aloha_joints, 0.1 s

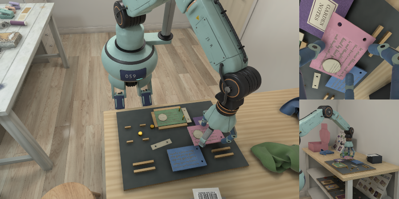R joints -20 43 74 -4 56 21, 549 210 72, -1 -1 -100, 100 2 -1, 81, tips 0 -55 147, 39 24 146, -38 23 146. Torso joints 260. Base. Camera 848 -93 615, -68 16 -72, 19 98 4
[-0.355, 0.748, 1.292, -0.064, 0.976, 0.369, 0.57, 0.000, -0.055, 0.147, 0.039, 0.024, 0.146, -0.038, 0.023, 0.146, 0.260, 0.000, 0.000, 0.000]

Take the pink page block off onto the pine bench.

[-0.378, 0.908, 0.978, -0.060, 1.123, 0.379, 0.46, 0.000, -0.046, 0.146, 0.036, 0.017, 0.146, -0.037, 0.017, 0.145, 0.260, 0.000, 0.000, 0.000]
